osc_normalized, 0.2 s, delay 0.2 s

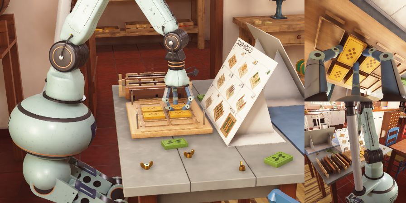R 351 -146 40, 1 3 -100, 0 -100 -3, 48, tips 0 -42 147, 22 15 145, -21 16 145. Base. Camera 100 -1827 622, 9 95 -31, 99 -10 -3

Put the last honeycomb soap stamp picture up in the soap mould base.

[0.000, 0.000, 0.003, 0.000, 0.000, 0.000, 0.21, 0.000, -0.031, 0.001, 0.031, 0.022, 0.003, -0.031, 0.024, 0.002, 0.000, 0.000, 0.000]
